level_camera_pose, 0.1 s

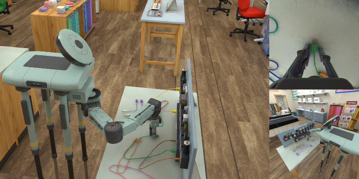R 170 1239 1480, 5 100 1, 16 0 -99, 29. Base. Camera 1259, 2 52 86, 100 -3 0
R543810620505600501516500401029 B500500500

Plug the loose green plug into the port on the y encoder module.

R543810620505600501516500401000
